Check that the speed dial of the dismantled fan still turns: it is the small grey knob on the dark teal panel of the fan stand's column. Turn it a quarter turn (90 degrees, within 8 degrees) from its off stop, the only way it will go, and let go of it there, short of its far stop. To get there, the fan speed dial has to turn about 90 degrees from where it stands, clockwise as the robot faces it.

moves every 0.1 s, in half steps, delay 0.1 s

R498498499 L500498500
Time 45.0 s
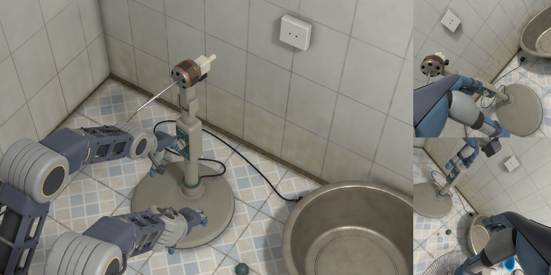C552 R480851450500600500557500582080t513490603i518589604m503590605r489590602e444746375 L467858509500600500443500418081t513510603i518411604m503411605r489410602e413764435

R498504499e500506500 L498504499
R501518498e500520500 L498518499e500520500
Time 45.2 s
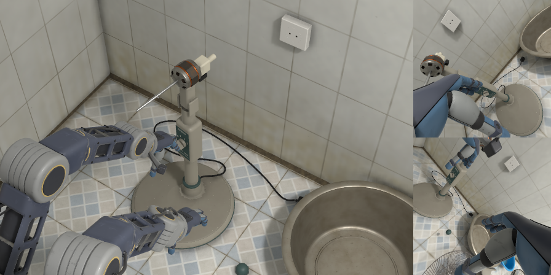C552 R480851450500600500557500582080t513490603i518589604m503590605r489590602e444746375 L467858510500600500443500418081t513510603i518411604m503411605r489410602e413764435

R501534498e499536502 L499534497e500536500
R498542499e499544502 L501540498e500544500
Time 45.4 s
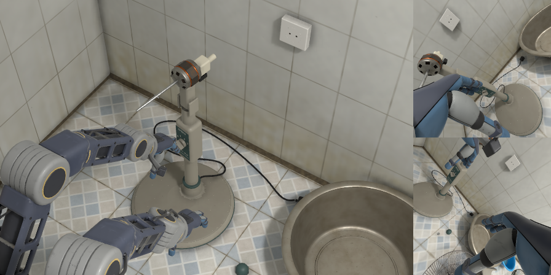C552 R480854450500600500557500582080t513490603i518589604m503590605r489590602e444748375 L467861509500600500443500418081t513510603i518411604m503411605r489410602e413765435

R498538499e501542498 L500536500e500540500
R498524499e503528499 L500522500e500528500
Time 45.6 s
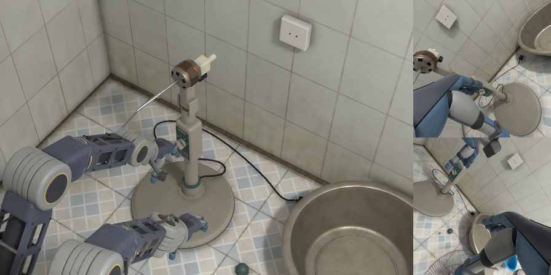C552 R480859450500600500557500582080t513490603i518589604m503590605r489590602e444753375 L467866509500600500443500418081t513510603i518411604m503411605r489410602e413770435

R500508500e500510500
Re501502503
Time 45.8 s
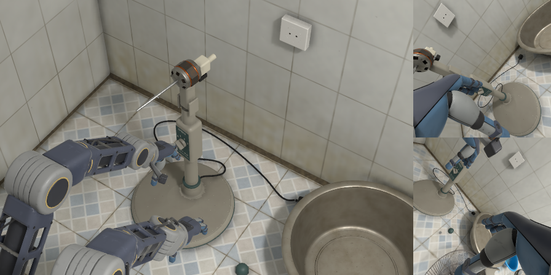C552 R480861450500600500556500583080t513490603i518589604m503590605r489590602e444756374 L467868509500600500443500418081t513510603i518411604m503411605r489410602e413773435

hold
L498500499
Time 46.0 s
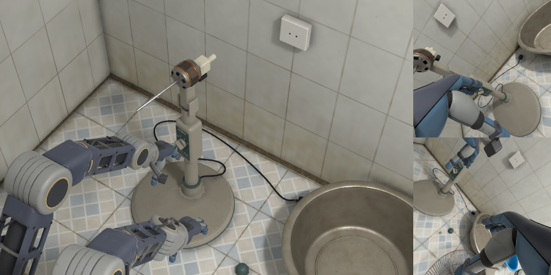C552 R480861450500600500557500582080t513490603i518589604m503590605r489590602e444756375 L467868509500600500443500418081t513510603i518411604m503411605r489410602e413773435

hold
L500500500501498498500t500491501i500509501m500509500r500510500
L500504500504492493500t500489501i500512501m500512500r500512500
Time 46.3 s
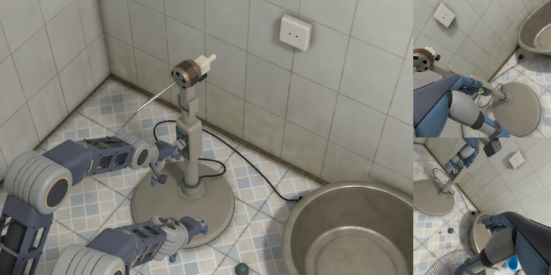C552 R480861450500600500557500582080t513490603i518589604m503590605r489590602e444756375 L467868509500600500443500418081t513510603i518411604m503411605r489410602e413774435

L502508501506484487500t500487501i500513501m500512500r500512500
L503512502510474480500t500497500i500501500m500501500r500505500
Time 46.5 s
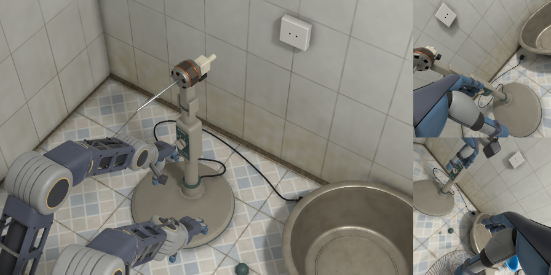C552 R480861450500600500557500582080t513490603i518589604m503590605r489590602e444756375 L467869510502600501446502416072t513503605i518419606m503418605r489418602e413774435

L501520506507464476500t500485500i500507500m500504500r500505500
L502526508500456474500t500497500i500500499m500501500
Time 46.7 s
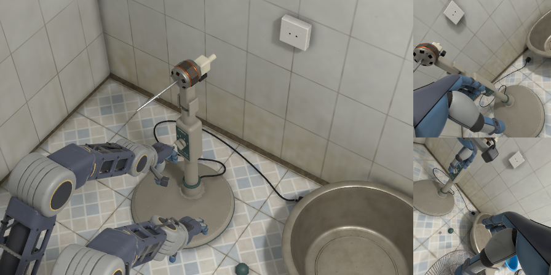C552 R480861450500600500557500582080t513490603i518589604m503590605r489590602e444756375 L468870510509600505454508412063t513498605i518424606m503422605r490423602e416774433

L496530514494450471500t501483499i500509500m500507500
L492532516492448467500t500503500i500500499m500503500
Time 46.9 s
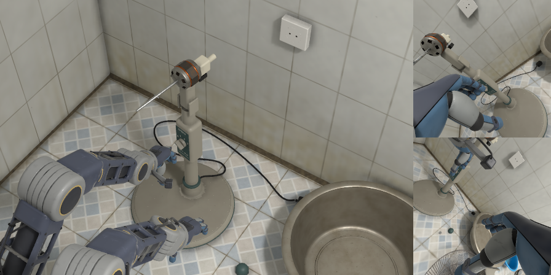C552 R480861450500600500557500582080t513490603i518589604m503590605r489590602e444756375 L468873511517598507469512406054t513492605i518427606m503423605r490425602e421775432

L489534519490450466500i500499500
L487536520491452464500i500497500
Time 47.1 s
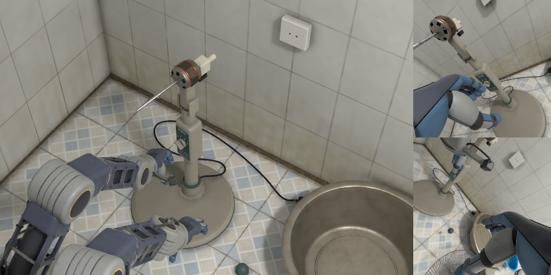C552 R480861450500600500557500582080t513490603i518589604m503590605r489590602e444756375 L468877513528596508490512401047t513487605i518429605m503426605r490426602e424778433

L484536523492454463500
L481538523493456461500
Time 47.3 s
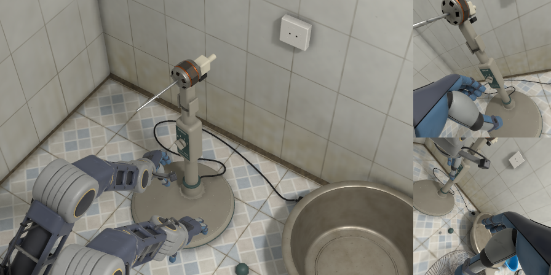C552 R480861450500600500557500582080t513490603i518589604m503590605r489590602e444756375 L467880515538592511509508401054t513493605i518426605m503426605r490426602e425780435

L480536525495456459500
L479536527494458456500
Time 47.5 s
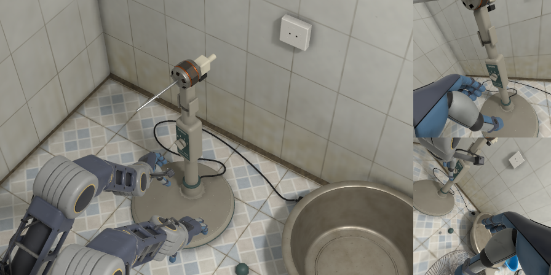C552 R480861450500600500557500582080t513490603i518589604m503590605r489590602e444756375 L465884518549586516527503404055t513494605i518426605m503426605r490426602e423783440

L479536527494460456500
L479536530495462455500
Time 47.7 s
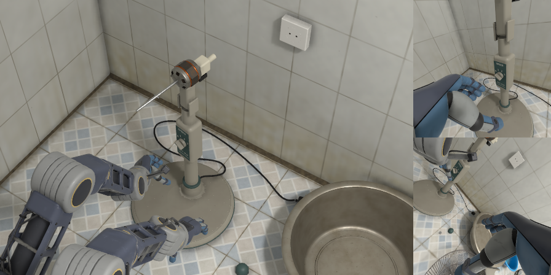C552 R480861450500600500557500582080t513490603i518589604m503590605r489590602e444756375 L463888521559577523542496409055t513494605i518426605m503426605r490426602e420787445

L482536529494464452500
L481534531493464451500
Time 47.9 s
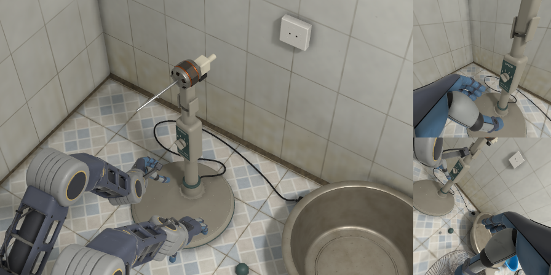C552 R480861450500600500557500582080t513490603i518589604m503590605r489590602e444756375 L461892525567567531553486416055t513494605i518426605m503426605r490426602e416791451

L486532531493466451500
L487530532494468449500
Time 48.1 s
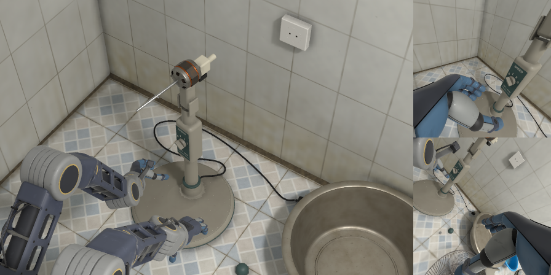C552 R480861450500600500557500582080t513490603i518589604m503590605r489590602e444756375 L460896528574555539560473425055t513494605i518426605m503426605r490426602e411796457

L490528531492470448500
L495526532490472447500
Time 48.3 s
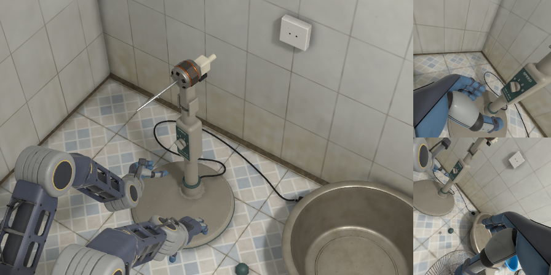C552 R480861450500600500557500582080t513490603i518589604m503590605r489590602e444756375 L458899532578542547562460433055t513494605i518426605m503426605r490426602e406802463

L501524533487474448500
L503522533486474447500
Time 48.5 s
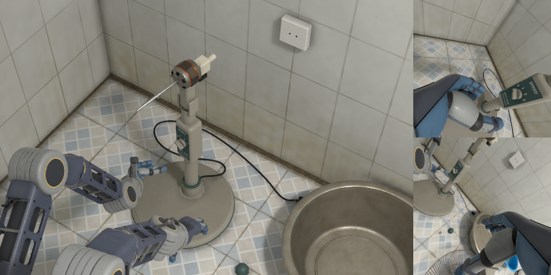C552 R480861450500600500557500582080t513490603i518589604m503590605r489590602e444756375 L458901536579528554560446441055t513494605i518426605m503426605r490426602e400809467

L507516530486476449500
L512512526487480457500
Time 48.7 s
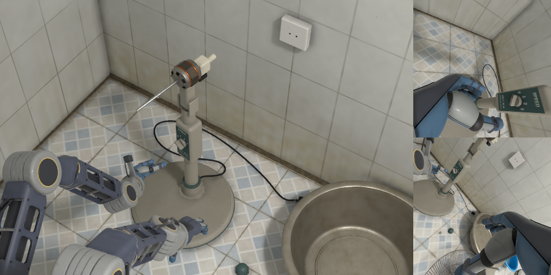C552 R480861450500600500557500582080t513490603i518589604m503590605r489590602e444756375 L458904540578516561553431450055t513494605i518426605m503426605r490426602e395816471

L515506521486484466500
L512502515490488475500
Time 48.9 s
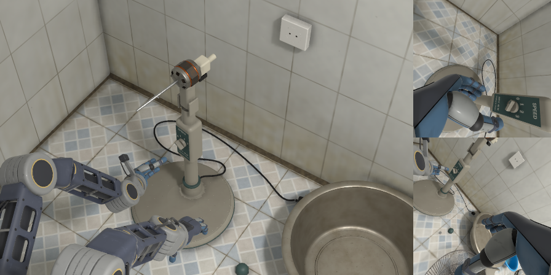C552 R480861450500600500557500582080t513490603i518589604m503590605r489590602e444756375 L459905543574506567544421458055t513494605i518426605m503426605r490426602e392822473

L506500509493492484500
L502500504
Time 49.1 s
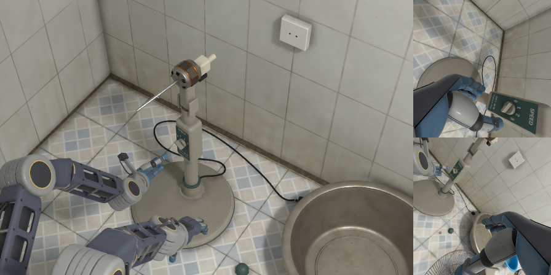C552 R480861450500600500557500582080t513490603i518589604m503590605r489590602e444756375 L461905545571502570538415463055t513494605i518426605m503426605r490426602e391825474

hold
hold
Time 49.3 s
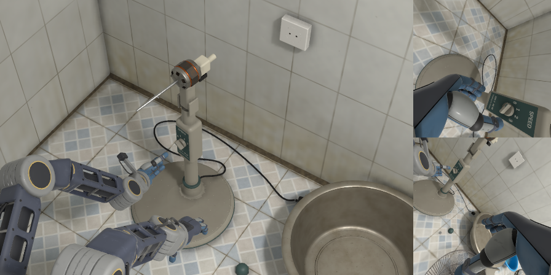C552 R480861450500600500557500582080t513490603i518589604m503590605r489590602e444756375 L461905546570501571536413465055t513494605i518426605m503426605r490426602e390826474

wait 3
L501496498
hold
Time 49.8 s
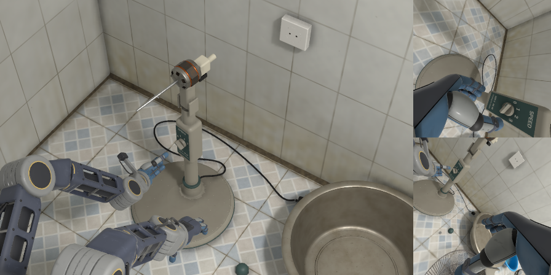C552 R480861450500600500557500582080t513490603i518589604m503590605r489590602e444756375 L461905546570501571536413465055t513494605i518426605m503426605r490426602e390826474

L501496498
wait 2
L520502521t500498500i500503500m500504500r500504500
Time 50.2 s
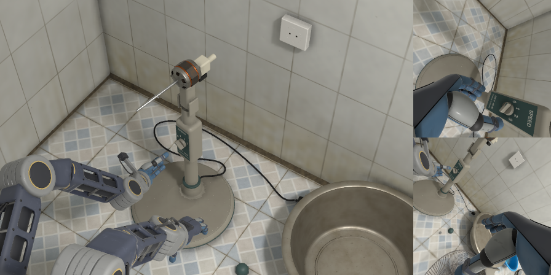C552 R480861450500600500557500582080t513490603i518589604m503590605r489590602e444756375 L461905545570501571536413465055t513494605i518426605m503426605r490426602e391825474

L538504542t500497500i500505500m500505500r500505500
L544506543m500505500r500505500
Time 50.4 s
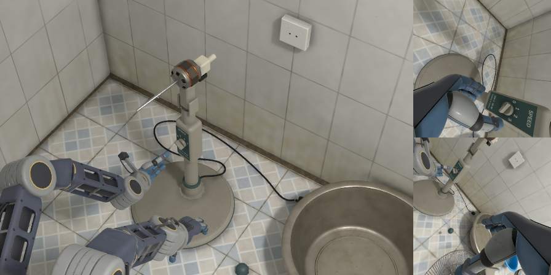C552 R480861450500600500557500582080t513490603i518589604m503590605r489590602e444756375 L463905547570501571536413465055t513494605i518427605m503427605r490427602e392826474

L539504540t500497500i500505500m500505500r500505500
L533504534t500497500i500505500m500505500r500505500
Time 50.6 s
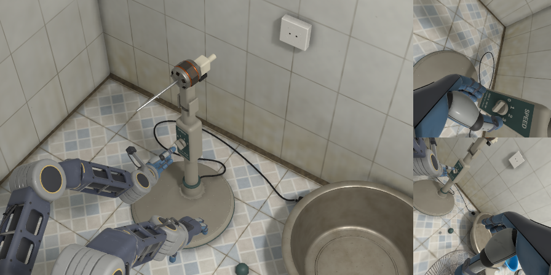C552 R480861450500600500557500582080t513490603i518589604m503590605r489590602e444756375 L468906552570501571536413465049t513492605i518430605m504431605r490430602e397830474

L527498526i500505500m500505500r500505500
L518498516t500497500i500505500m500505500r500505500
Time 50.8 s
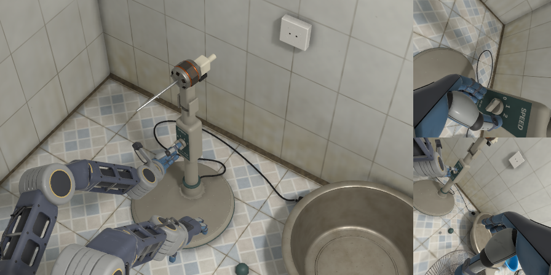C552 R480861450500600500557500582080t513490603i518589604m503590605r489590602e444756375 L471907556570501571536413465045t513491605i518433605m504434605r490433602e402833473

L512498512t500497500i500505500m500505500r500505500
L506498506t500496500i500505500m500505500r500505500
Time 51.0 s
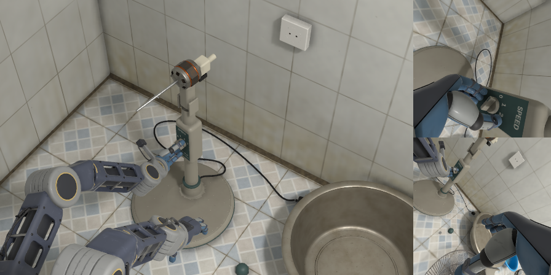C552 R480861450500600500557500582080t513490603i518589604m503590605r489590602e444756375 L473907558570501571536413465041t513489605i518436605m504437605r490436602e405834473

Lt500495500i500505500m500505500r500505500
Lt500495500i500505500m500505500r500505500
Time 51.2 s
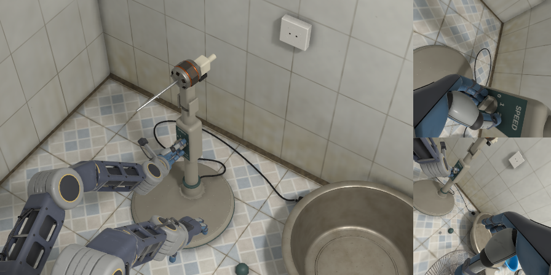C552 R480861450500600500557500582080t513490603i518589604m503590605r489590602e444756375 L474907559570501571536413465035t513487605i518439605m504440605r490439602e406835472

Lt500495500i500505500m500505500r500505500
Lt500494500i500503500m500505500r500505500
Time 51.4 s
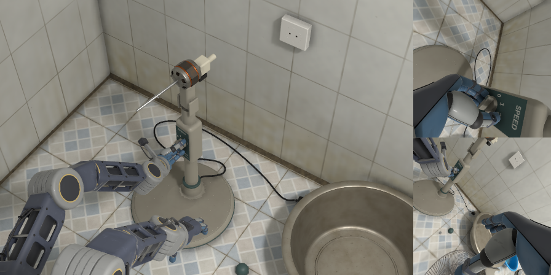C552 R480861450500600500557500582080t513490603i518589604m503590605r489590602e444756375 L474907559570501571536413465030t513484605i518442605m504443605r490442602e406835472

Lt500494500i500500499m500501500r500505500
Lt500494499r500505500
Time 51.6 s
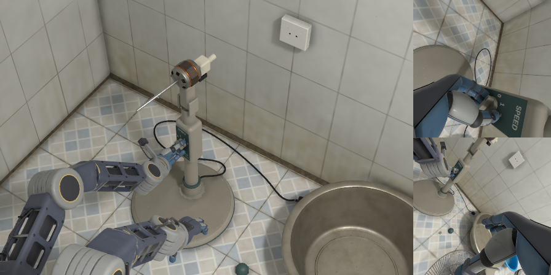C552 R480861450500600500557500582080t513490603i518589604m503590605r489590602e444756375 L474907559570501571536413465025t513481605i518443606m504444606r490445602e406835472

Lt500494499r500505500
Lt500491498i500506499m500505498r500502500
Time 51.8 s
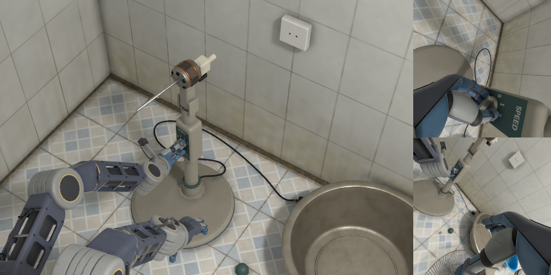C552 R480861450500600500557500582080t513490603i518589604m503590605r489590602e444756375 L474907559570501571536413465023t513479605i518442605m503444606r490448602e406835472

Lt501483495i500512498m500509497
Lt502476491i499516496m500511496
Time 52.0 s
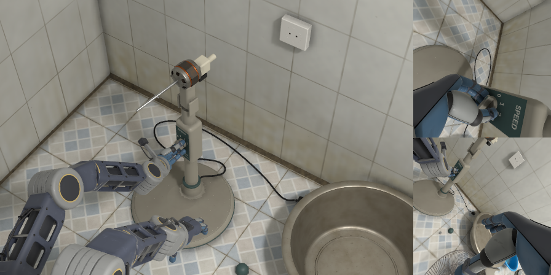C552 R480861450500600500557500582080t513490603i518589604m503590605r489590602e444756375 L474907559570501571536413465022t513477605i518442605m503444606r490451602e406835472

Lt501483494i499511497m500508497
hold
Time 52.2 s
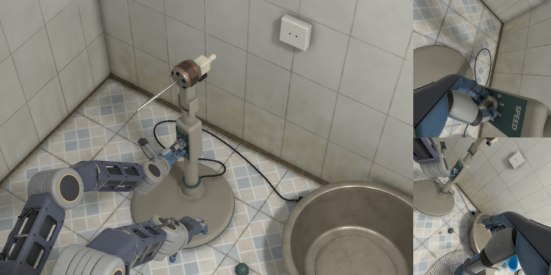C552 R480861450500600500557500582080t513490603i518589604m503590605r489590602e444756375 L474907559570501571536413465019t513476604i518444605m503445606r490451602e405835472

Lt501491497i500505498m501504498
L503496502502500501500t501490497
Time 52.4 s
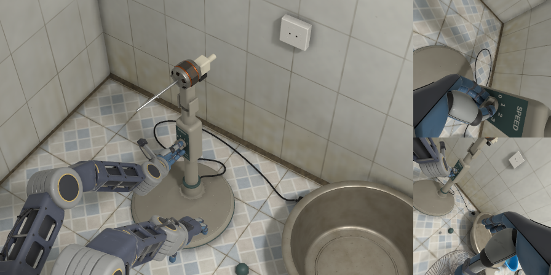C552 R480861450500600500557500582080t513490603i518589604m503590605r489590602e444756375 L474907559570501571536413465013t513472603i517447604m503446605r490450602e405835472

L503496502509500508500t501489497i500505499m501505499
L503496502518500516500t501488496i500506498m500505498
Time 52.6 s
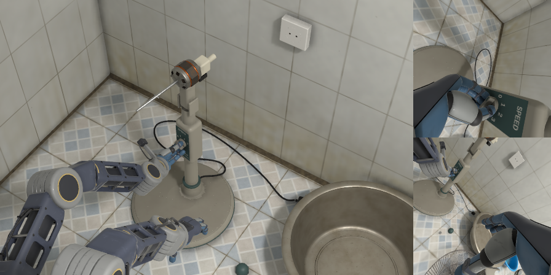C552 R480861450500600500557500582080t513490603i518589604m503590605r489590602e444756375 L474907559570501571536414465013t513472603i518447604m503446605r490450602e405835472

L503496502528500527500t501487496i499507498m500506498
L503496502536500536500
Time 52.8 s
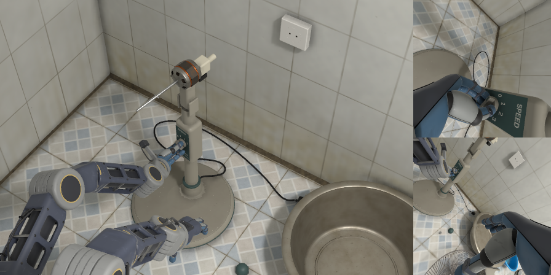C552 R480861450500600500557500582080t513490603i518589604m503590605r489590602e444756375 L474907559570500571541418460013t514472603i518447604m503446605r490450602e407835472

L505496503540500538500t501485495i499508498
L505496503540500538500t501484494m501506498
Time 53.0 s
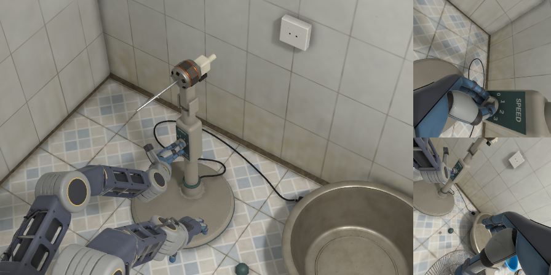C552 R480861450500600500557500582080t513490603i518589604m503590605r489590602e444756375 L474907559570500571551430450013t513472603i517447604m503446605r490450602e411836471

L505496503540500538500t501483493i500509497
L505496503540500538500t502482493i500510497m501507498
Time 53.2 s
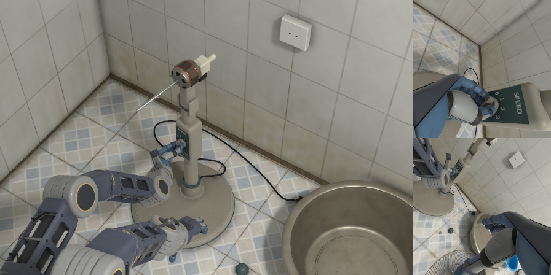C552 R480861450500600500557500582080t513490603i518589604m503590605r489590602e444756375 L474907559570500571560446441013t513472603i517447605m503446605r490450602e415839469

L505496503540500538500t502481492m501507497
L505496503540500538500
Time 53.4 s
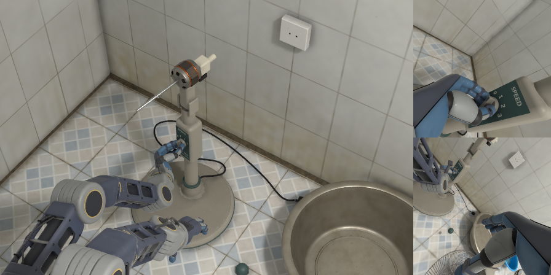C552 R480861450500600500557500582080t513490603i518589604m503590605r489590602e444756375 L474907559570500571566463435013t513472603i518447604m503446605r490450602e419842468

L505496503540500538500
L505494503540500538500
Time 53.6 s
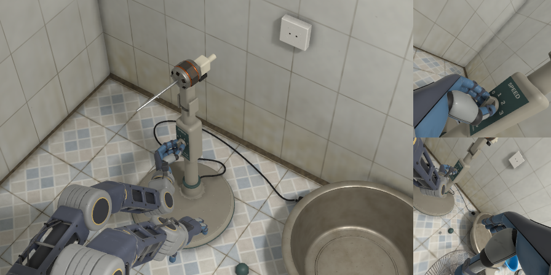C552 R480861450500600500557500582080t513490603i518589604m503590605r489590602e444756375 L474907559570500571570483431013t514472603i518448605m504446605r490450602e422847466

L505496503540500538500
L505496503540500538500
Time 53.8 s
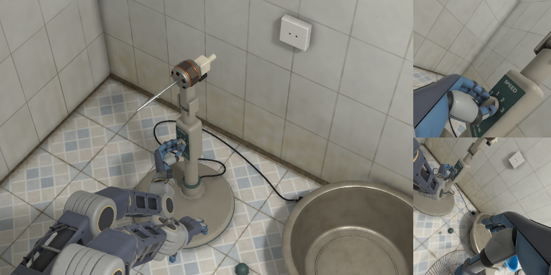C552 R480861450500600500557500582080t513490603i518589604m503590605r489590602e444756375 L474907559570500571571503430013t514472603i518448605m504446605r490450602e425852464

L505496503540500538500
L505496503538500537500
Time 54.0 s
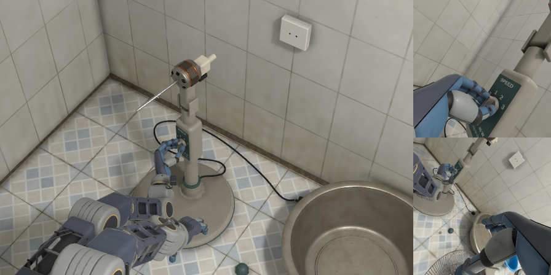C552 R480861450500600500557500582080t513490603i518589604m503590605r489590602e444756375 L474907559570500571569523432013t514472603i518448605m504446605r490450602e426858463

L506496501531500530500
L506494501522500521500
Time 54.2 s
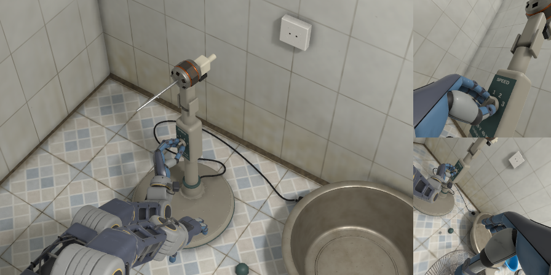C552 R480861450500600500557500582080t513490603i518589604m503590605r489590602e444756375 L474907559570500571565542436013t514472603i518447605m504446605r490450602e426864461

L506494501512502512500
hold
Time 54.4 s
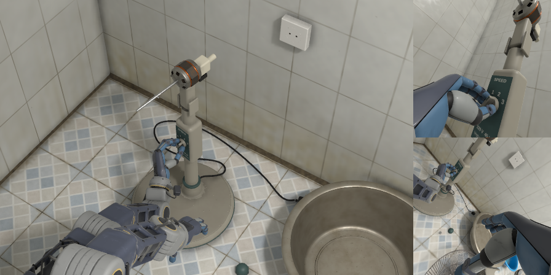C552 R480861450500600500557500582080t513490603i518589604m503590605r489590602e444756375 L474907559570500571561552440013t514472603i518447605m504446605r490450602e426869460

hold
L500498500500500500500
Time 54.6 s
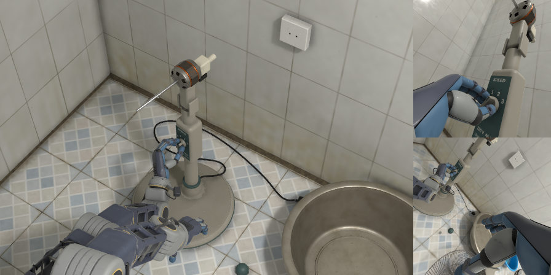C552 R480861450500600500557500582080t513490603i518589604m503590605r489590602e444756375 L474907559570500571560554441013t514472603i518447605m504446605r490450602e425869460

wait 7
Lt502481492i499511496
Lt501485494i499507497m500505498r500497500
Lt500501500i499495500m500494500r500490501
L498498499t499518501i500483501m500486500r500479500
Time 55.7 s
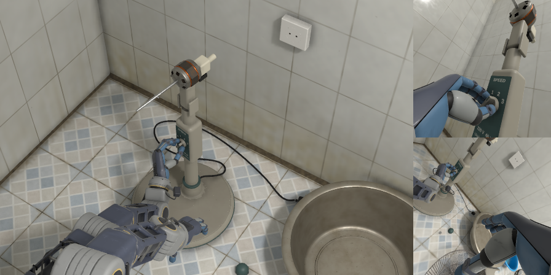C552 R480861450500600500557500582080t513490603i518589604m503590605r489590602e444756375 L474907559570500571560554441013t514472603i518447605m503446605r490449602e425869460

Lt499523501i500480501m500481500r500482500
Lt499522501i500483500
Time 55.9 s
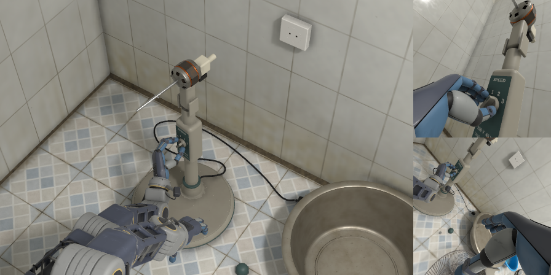C552 R480861450500600500557500582080t513490603i518589604m503590605r489590602e444756375 L473908559570500571560554441029t513479604i518438605m504438605r489436603e425869460

Lt500511500i500492500r500493499
Li500498500
